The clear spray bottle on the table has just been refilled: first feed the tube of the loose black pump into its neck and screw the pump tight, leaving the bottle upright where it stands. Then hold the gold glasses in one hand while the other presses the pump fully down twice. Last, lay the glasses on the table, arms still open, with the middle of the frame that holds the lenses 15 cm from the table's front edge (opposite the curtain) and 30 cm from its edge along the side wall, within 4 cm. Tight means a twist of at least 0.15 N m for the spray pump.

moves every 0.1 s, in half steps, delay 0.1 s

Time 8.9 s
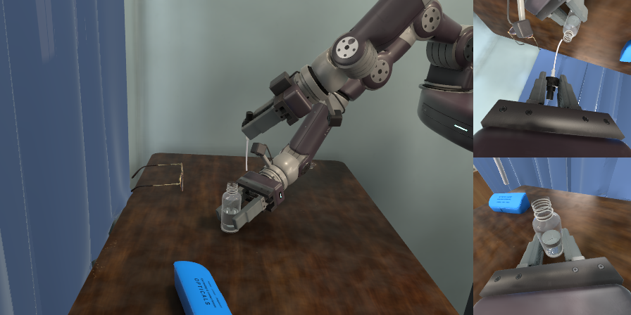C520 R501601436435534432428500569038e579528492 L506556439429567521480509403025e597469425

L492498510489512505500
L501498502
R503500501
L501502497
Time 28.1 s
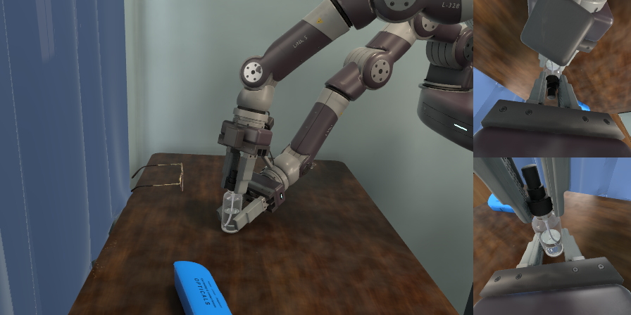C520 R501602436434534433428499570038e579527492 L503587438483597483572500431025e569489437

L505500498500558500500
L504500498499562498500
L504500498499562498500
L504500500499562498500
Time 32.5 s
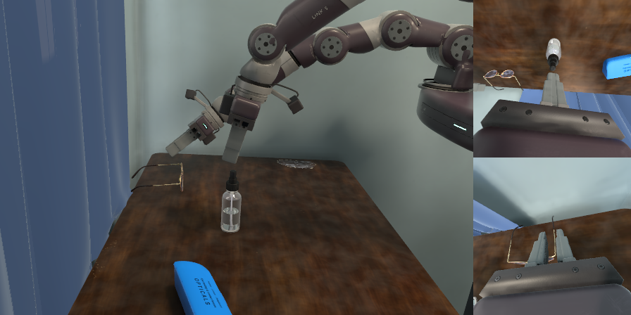C520 R459592510425561476487521597020e561519521 L500571438476597503489500401000e574478430

hold
hold
hold
R505498496
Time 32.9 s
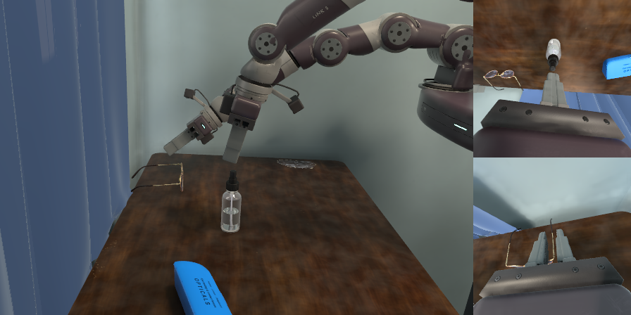C520 R459592510424560477487521597020e561519520 L501571438476597503489500401000e574478430

L501500497
hold
R504498498
hold
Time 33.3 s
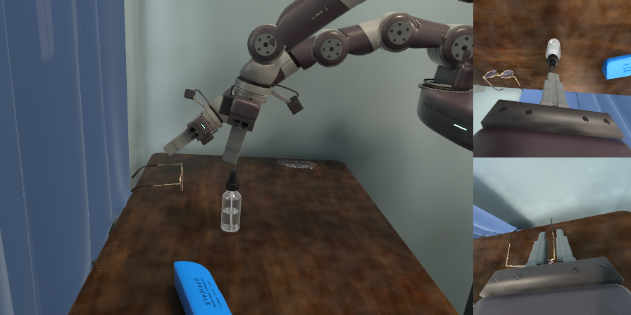C520 R459592509424560477487521597020e562519520 L500571438476597503489500401000e574478430

hold
R499510494500504500500
R493524490500508500500
R496528491500508500500
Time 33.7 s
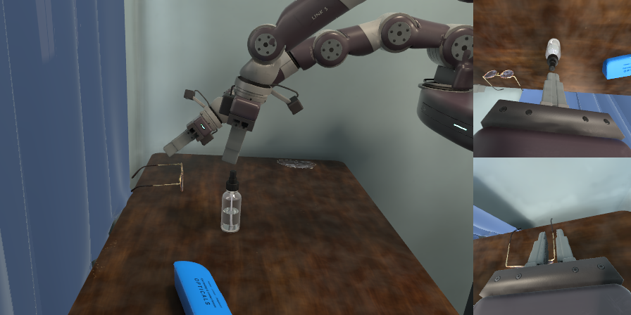C520 R458595508423561479490521597020e561522519 L501571438476597503489500401000e574478430

R499520494
R501512497501502502500
R503508497500502500480
R504502498
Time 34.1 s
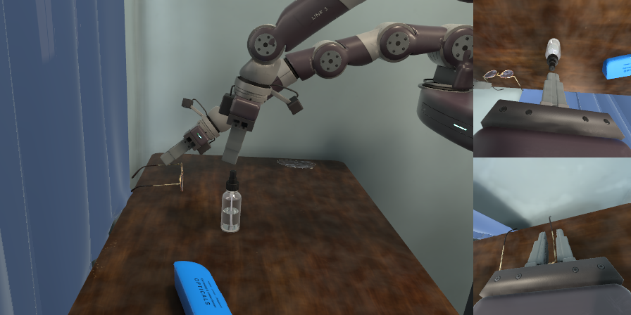C520 R457599507423560481492521598020e561527518 L500571438476597503489500401000e574478430

hold
hold
R506494499
R515478495501498502500
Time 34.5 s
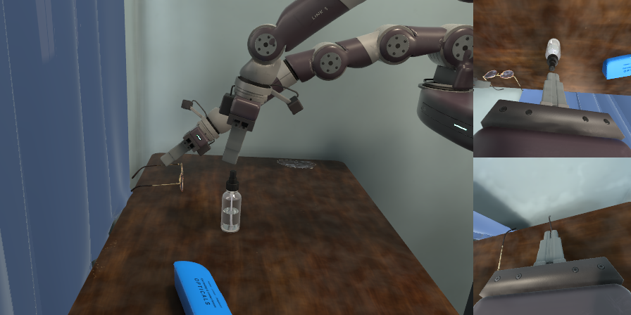C520 R457599507423561481493521597001e561527518 L501571438476597503489500401000e574478430

R529458491501494502500
R559458484500490500500
R589468479499486498500
R608478473500484500500e559438500 Le497506499
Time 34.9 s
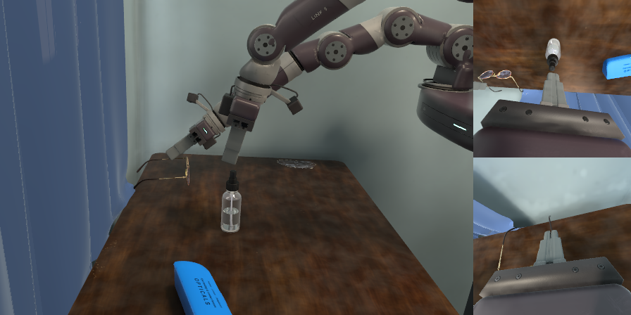C520 R465592505423560478488521597001e568515518 L500571438476597503489500401000e574478430

R616484470500482500500e563442498 Le498508501
R622490469499480498500
R626492467499478498500
R628492466499478498500
